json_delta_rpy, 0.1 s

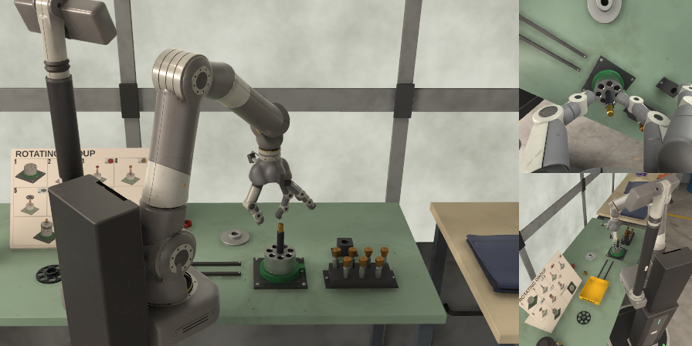R 474 92 179, 1 0 -100, 98 -22 1, 38, tips 0 -31 176, 30 120 161, 0 30 178, -30 120 161. Camera -634 -1078 1088, 61 66 -44, 74 -67 1

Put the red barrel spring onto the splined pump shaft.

{"arm": {"position": {"x": -1.5, "y": 22.6, "z": -8.2}}}
